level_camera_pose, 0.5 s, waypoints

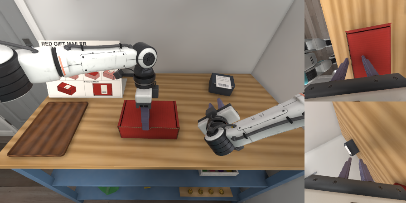R 279 420 421, 36 31 88, -67 74 1, 30. L -24 425 330, 0 99 -12, 3 12 99, 53. Base. Head 0 44. Camera 1372, 0 69 72, 100 0 0
R570605355536531588433574501030 L494606333500599488503512599053 B500500500 E500500

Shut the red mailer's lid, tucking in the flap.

R589609375533519592484598485030 L494608332500599486503514599053
